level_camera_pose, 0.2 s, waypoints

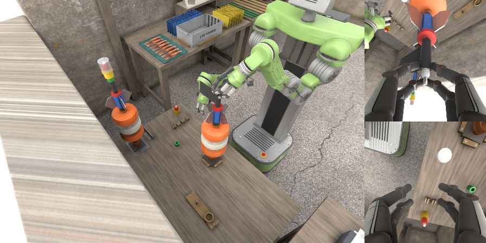R 88 1042 963, -1 100 0, -55 0 -83, 54, tips 18 -35 146, 18 35 147, -18 34 147, -18 -35 146. L 118 639 688, -63 77 4, -5 1 -100, 17, tips 19 17 146, 18 -17 145, -18 -5 141, -18 5 141. Base. Camera 1235, -4 77 64, 100 6 0
R522761491499600500445500417054t500500500i500500500m500500500r500500500 L530660422437577504495501400017t500500500i500500500m500500500r500500500 B500500500

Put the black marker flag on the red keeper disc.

L530660422437578504495501400003t500473486i500537479m500523486r500477486
